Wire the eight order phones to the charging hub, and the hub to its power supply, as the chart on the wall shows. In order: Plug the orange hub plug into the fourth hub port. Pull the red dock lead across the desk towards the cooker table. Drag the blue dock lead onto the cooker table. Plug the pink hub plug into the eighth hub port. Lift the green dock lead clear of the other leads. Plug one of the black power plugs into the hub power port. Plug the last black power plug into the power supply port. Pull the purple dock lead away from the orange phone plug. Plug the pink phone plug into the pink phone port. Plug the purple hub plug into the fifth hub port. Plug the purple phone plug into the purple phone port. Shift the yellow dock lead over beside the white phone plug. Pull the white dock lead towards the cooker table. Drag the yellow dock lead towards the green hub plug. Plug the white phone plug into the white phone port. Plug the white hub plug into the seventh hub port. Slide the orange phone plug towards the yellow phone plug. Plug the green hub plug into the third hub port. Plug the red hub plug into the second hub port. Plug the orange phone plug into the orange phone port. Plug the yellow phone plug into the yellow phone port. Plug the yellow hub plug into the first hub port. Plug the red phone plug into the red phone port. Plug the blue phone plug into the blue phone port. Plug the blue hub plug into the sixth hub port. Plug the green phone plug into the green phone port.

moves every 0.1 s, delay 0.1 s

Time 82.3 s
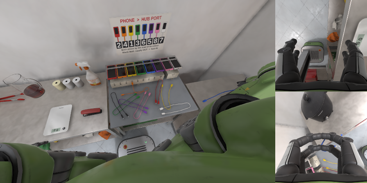C558 R634596308557576530468554422000t519497631i518505631m482505631r482494632e561610264 L359663238500600500483500598126t518574647i518426647m482426647r482574647e434620235

hold
hold
hold
hold
hold
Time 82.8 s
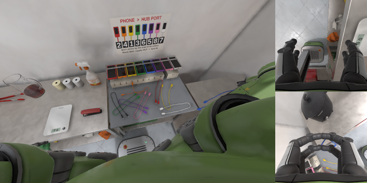C558 R634596308557576530468554422000t519497631i518505631m482505631r482494632e561610264 L359663238500600500483500598126t518574647i518426647m482426647r482574647e434620235

hold
hold
hold
hold
hold
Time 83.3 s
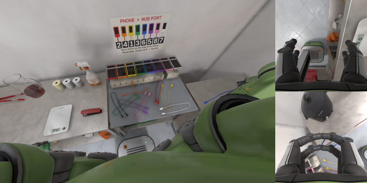C558 R634596308557576530468554422000t519497631i518505631m482505631r482494632e561610264 L359663238500600500483500598126t518574647i518426647m482426647r482574647e434620235

hold
hold
hold
hold
hold
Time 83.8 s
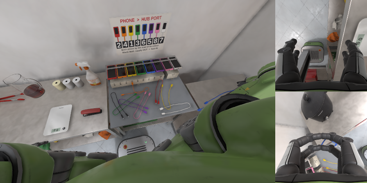C558 R634596308557576530468554422000t519497631i518505631m482505631r482494632e561610264 L359663238500600500483500598126t518574647i518426647m482426647r482574647e434620235

hold
hold
hold
hold
hold
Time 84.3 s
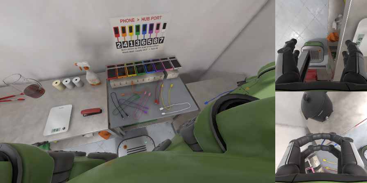C558 R634596308557576530468554422000t519497631i518505631m482505631r482494632e561610264 L359663238500600500483500598126t518574647i518426647m482426647r482574647e434620235

hold
hold
hold
hold
hold
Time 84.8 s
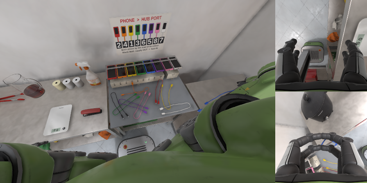C558 R634596308557576530468554422000t519497631i518505631m482505631r482494632e561610264 L359663238500600500483500598126t518574647i518426647m482426647r482574647e434620235

hold
hold
hold
hold
hold
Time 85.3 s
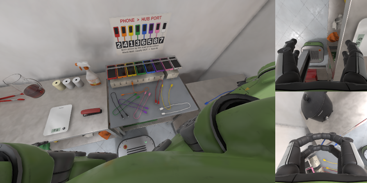C558 R634596308557576530468554422000t519497631i518505631m482505631r482494632e561610264 L359663238500600500483500598126t518574647i518426647m482426647r482574647e434620235

hold
hold
hold
hold
hold
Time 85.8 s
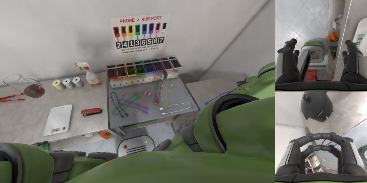C558 R634596308557576530468554422000t519497631i518505631m482505631r482494632e561610264 L359663238500600500483500598126t518574647i518426647m482426647r482574647e434620235

hold
hold
hold
hold
hold
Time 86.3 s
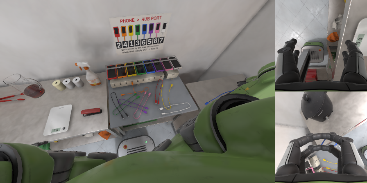C558 R634596308557576530468554422000t519497631i518505631m482505631r482494632e561610264 L359663238500600500483500598126t518574647i518426647m482426647r482574647e434620235

hold
hold
hold
hold
hold
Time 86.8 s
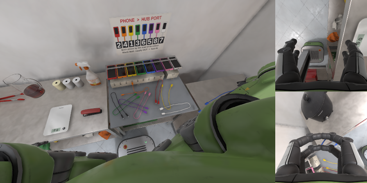C558 R634596308557576530468554422000t519497631i518505631m482505631r482494632e561610264 L359663238500600500483500598126t518574647i518426647m482426647r482574647e434620235

hold
hold
hold
hold
hold
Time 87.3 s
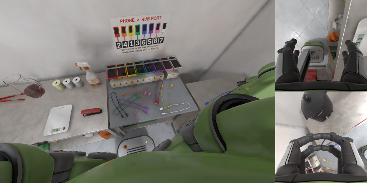C558 R634596308557576530468554422000t519497631i518505631m482505631r482494632e561610264 L359663238500600500483500598126t518574647i518426647m482426647r482574647e434620235

hold
hold
hold
hold
hold
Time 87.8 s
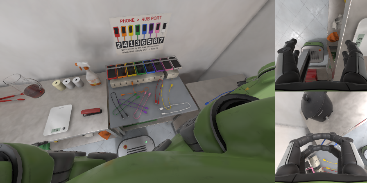C558 R634596308557576530468554422000t519497631i518505631m482505631r482494632e561610264 L359663238500600500483500598126t518574647i518426647m482426647r482574647e434620235

hold
hold
hold
hold
hold
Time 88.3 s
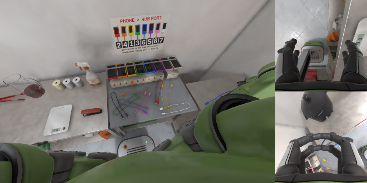C558 R634596308557576530468554422000t519497631i518505631m482505631r482494632e561610264 L359663238500600500483500598126t518574647i518426647m482426647r482574647e434620235

hold
hold
hold
hold
hold
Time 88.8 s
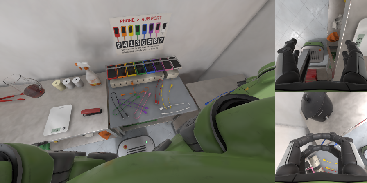C558 R634596308557576530468554422000t519497631i518505631m482505631r482494632e561610264 L359663238500600500483500598126t518574647i518426647m482426647r482574647e434620235

hold
hold
hold
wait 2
R508500513498495498500e512505510 Le500499500
R515501526496490496500
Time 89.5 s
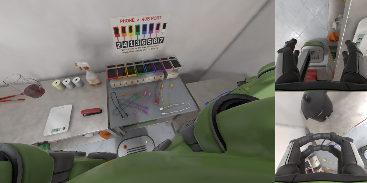C558 R634596308557576530468554422000t519497631i518505631m482505631r482494632e561610264 L359663238500600500483500598126t518574647i518426647m482426647r482574647e434620235

R520502534495487496500
R521502535494486495500
R520501535494486495500
R518501534495486495500
R516501533496488496500
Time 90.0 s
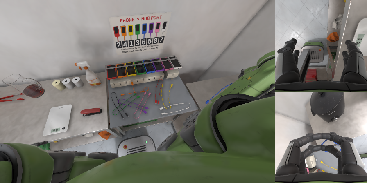C558 R644596325555576534490547412000t519497631i518505631m482504630r482494632e571608273 L359662238500600500482500598126t518574647i518426647m482426647r482574647e434619235

R515501531497490496500
R513501531497491497500
R512502531497491498500
R511502531497491498500
R511502531498492497500
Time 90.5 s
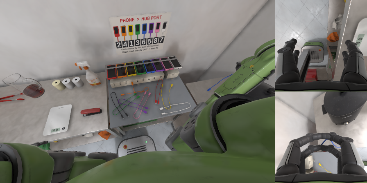C558 R651597343552576539509540409000t519497631i518505631m482504630r482494632e579604283 L359662238500600500482500598126t518574647i518426647m482426647r482574647e434619235

R511502531498492497500
R510503528497492498500
R508509521497494500500
R506517513497496502500
R504522504496498503500
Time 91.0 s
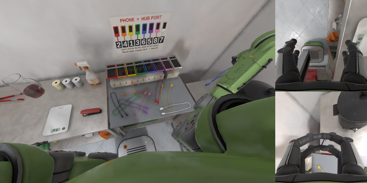C558 R657600359548578541523534409000t519497631i518505631m482504630r482494632e585600291 L359662238500600500483500598126t518574647i518426647m482426647r482574647e434619234

R502522498496499503500
R501524493496501503500
R501526489496502504500
R502529484495503504500
R502530479495503504500
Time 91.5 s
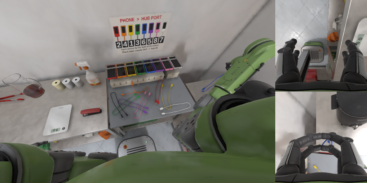C558 R658613358543583534521528406000t519497631i518505631m482504630r482494632e585603291 L359662238500600500482500598126t518574647i518426647m482426647r482574647e434619234

R501531476495504504500
R502531474495505504500
R502530474495506504500
R501530474495508505500
R501530474496510505500
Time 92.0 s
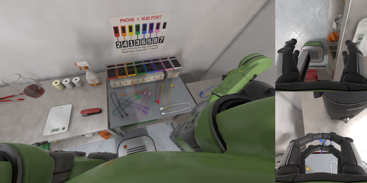C558 R659630345539589523512520403000t519497631i518505631m482504630r482494632e583609285 L359662238500600500483500598126t518574647i518426647m482426647r482574647e434619235

R501530474496511505500
R501529474496512505500
R501529473496512505500
R502529473496512505500
R502530473496512505500
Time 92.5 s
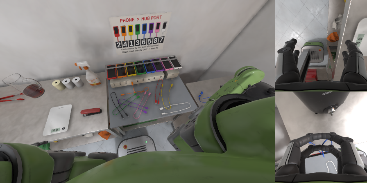C558 R660647331534594509490513401000t519497631i518505631m482504630r482494632e582614281 L359662238500600500483500598126t518574647i518426647m482426647r482574647e434619235

R501529474497511504500
R500530475497512503500
R500530475497513503500
R500531475497513503500
R500531475498513502500
